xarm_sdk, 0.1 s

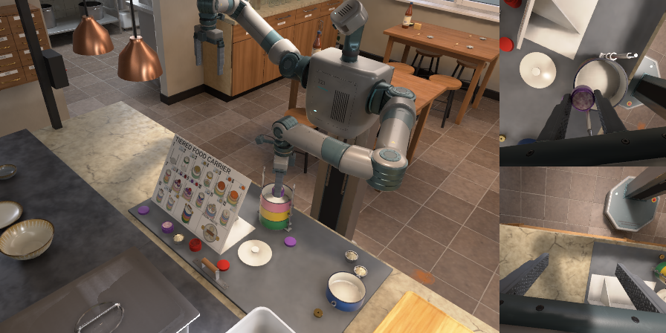R 335 -502 459, 0 0 -100, 0 100 0, 128. L 505 59 211, -1 -2 -100, -84 -54 2, 44. Base. Camera 1393 709 1102, -60 -54 -59, -69 72 4
right.set_servo_cartesian([335.4, -502.0, 458.7, 179.9, -0.1, 180.0])
right.set_gripper_position(850)
left.set_servo_cartesian([505.3, 59.0, 210.7, 179.0, -0.5, -57.0])
left.set_gripper_position(291)
base.move(0.0, 0.0, 0.0)

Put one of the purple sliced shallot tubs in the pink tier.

right.set_servo_cartesian([335.3, -501.6, 458.8, 179.9, -0.2, 180.0])
left.set_servo_cartesian([464.7, 52.6, 200.9, 179.9, 0.0, -59.5])
left.set_gripper_position(265)
base.move(0.0, -0.2, 0.0)
